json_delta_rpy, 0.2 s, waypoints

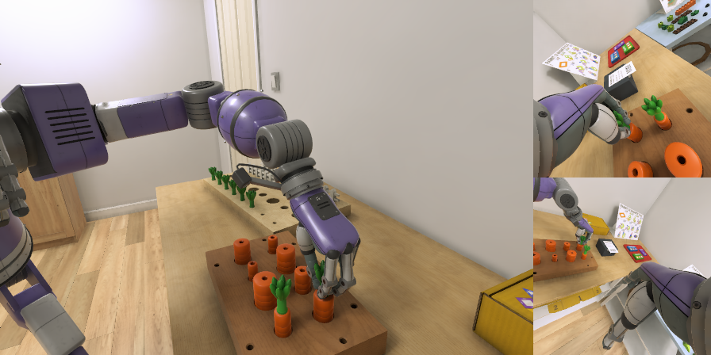R 355 16 282, 0 0 -100, 100 0 0, 96, tips 15 -12 123, 21 106 124, 4 106 125, -13 107 122. L 649 267 101, 1 2 -100, -91 42 0, 3, tips 16 -36 124, 24 -53 124, 6 -54 124, -10 -43 56. Base. Camera 781 -59 391, -53 78 -32, 83 55 -5

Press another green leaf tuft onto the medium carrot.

{"right": {"position": {"x": 0.0, "y": 0.1, "z": 0.5}}, "left": {"position": {"x": -0.6, "y": 0.3, "z": 8.0}, "rotation": {"roll": -0.1, "pitch": 0.2, "yaw": 0.0}, "grip": 0.00, "thumb": {"thumb_x": 1.3, "thumb_y": -20.0, "thumb_z": -7.3}, "index": {"index_x": -2.4, "index_y": 8.1, "index_z": -3.6}, "middle": {"middle_x": -0.4, "middle_y": 8.0, "middle_z": -3.4}, "ring": {"ring_x": 0.0, "ring_y": 0.2, "ring_z": 0.1}}, "base": {"forward": -0.1, "left": -0.1, "turn_left": 0.0}}
